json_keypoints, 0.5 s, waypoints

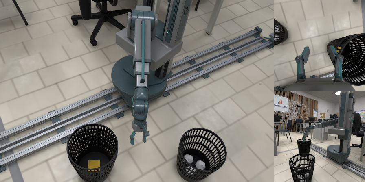R 508 442 418, 27 28 -92, 89 -44 13, 62. Base. Camera 1114 847 1772, -50 -38 -78, -69 72 9
{"arm": {"points": [475.4, 409.1, 528.5, 471.6, 460.1, 412.5, 544.3, 424.5, 423.2]}, "base": [0.0, 0.0, 0.000]}

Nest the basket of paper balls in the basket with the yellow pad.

{"arm": {"points": [475.5, 408.3, 528.9, 471.6, 459.6, 413.0, 544.3, 424.0, 423.6]}, "base": [-4.3, 0.8, 0.299]}
